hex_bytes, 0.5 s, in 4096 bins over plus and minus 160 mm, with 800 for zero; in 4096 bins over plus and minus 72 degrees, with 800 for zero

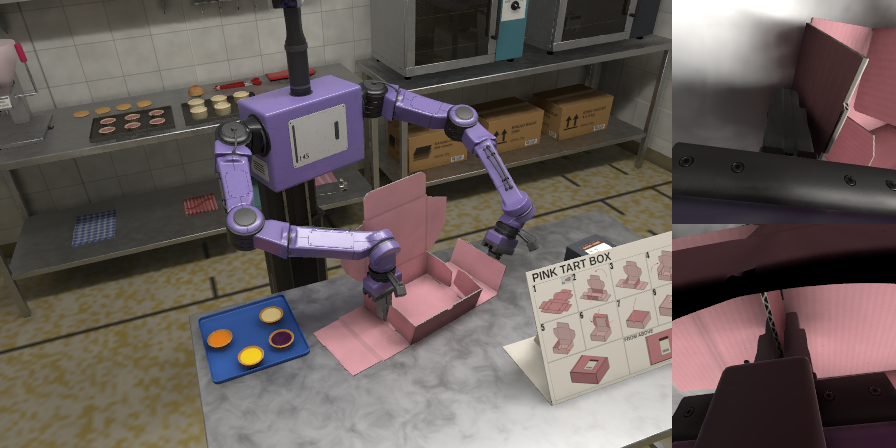R 63 963 1071, 1 100 0, 81 0 58, 6. L 369 973 1226, -43 85 -29, -71 -52 -47, 0. Base. Camera 1838, -4 54 84, 100 7 0

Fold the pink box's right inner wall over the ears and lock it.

800800800800800800FFF806ADF68B7F08007F9FFF800800800
